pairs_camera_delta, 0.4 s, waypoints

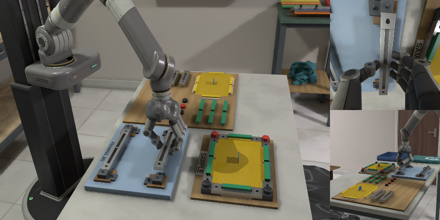R 4 115 1209, 8 88 46, 97 3 -23, 25, tips 0 -25 175, 30 23 178, 0 23 178, -30 23 177. Camera 782, -5 -86 -50

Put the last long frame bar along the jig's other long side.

position x=-1 y=+4 z=+3 rotation rx=+0.3 ry=-0.2 rz=-0.6 grip=-15 thumb thumb_x=+0 thumb_y=+16 thumb_z=-7 index index_x=+0 index_y=-11 index_z=-3 middle middle_x=+0 middle_y=-9 middle_z=-3 ring ring_x=+0 ring_y=-9 ring_z=-3
